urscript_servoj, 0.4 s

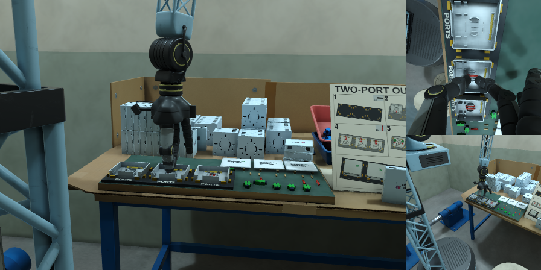R joints -7 72 4 116 24 -9 -37, 519 89 64, 0 0 -100, 94 35 0, 7, tips 0 -17 176, 30 118 163, 0 13 178, -30 113 166. Torso joints 797. Base. Camera -257 -421 339, 86 46 -21, 47 -88 1
servoj([-0.1184, 1.2523, 0.0689, 2.0282, 0.4253, -0.1520, -0.6421])
rq_move(244)
set_thumb([0.000, -0.017, 0.176])
set_index([0.030, 0.118, 0.163])
set_middle([0.000, 0.013, 0.178])
set_ring([-0.030, 0.113, 0.166])
set_torso([0.797])
set_base([0.000, 0.000, 0.0000])

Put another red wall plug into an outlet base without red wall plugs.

servoj([-0.1184, 1.2670, 0.0688, 2.0175, 0.4110, -0.1567, -0.6292])
rq_move(255)
set_thumb([0.000, -0.015, 0.175])
set_index([0.030, 0.117, 0.163])
set_middle([0.000, 0.010, 0.177])
set_ring([-0.030, 0.113, 0.165])
set_base([0.000, 0.000, -0.0001])
